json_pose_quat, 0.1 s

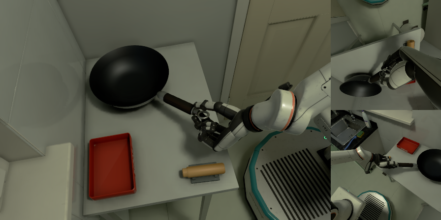R 563 -205 932, 48 -84 -26, 8 34 -94, 22, tips 21 44 176, 34 87 178, 8 86 178, -14 57 94, -31 56 85. Base. Camera 753 179 1611, -12 -53 -84, -94 33 -8
{"arm": {"position": [0.563, -0.205, 0.932], "rotation": [0.225, -0.108, 0.788, -0.563], "gripper": 0.022, "thumb": [0.021, 0.044, 0.176], "index": [0.034, 0.087, 0.178], "middle": [0.008, 0.086, 0.178], "ring": [-0.014, 0.057, 0.094], "little": [-0.031, 0.056, 0.085]}, "base": [0.000, 0.000, 0.000]}

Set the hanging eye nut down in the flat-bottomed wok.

{"arm": {"position": [0.563, -0.205, 0.931], "rotation": [0.224, -0.113, 0.788, -0.563], "gripper": 0.015, "thumb": [0.021, 0.047, 0.176], "index": [0.034, 0.083, 0.178], "middle": [0.009, 0.083, 0.178], "little": [-0.030, 0.056, 0.084]}}
